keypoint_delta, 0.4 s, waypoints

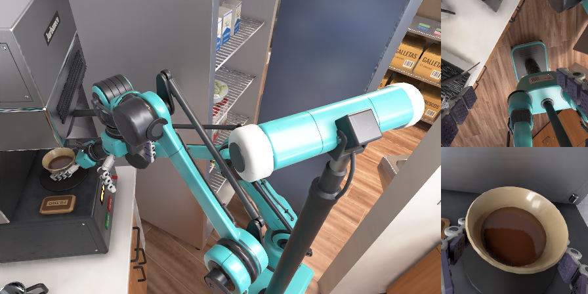R -529 888 741, -86 50 2, 3 0 100, 96. L -192 642 515, 0 100 0, 61 0 80, 116. Camera 2136, 4 71 70, 100 -6 0

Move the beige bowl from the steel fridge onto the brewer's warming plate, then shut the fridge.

R493519500499500514500501488 L500500500
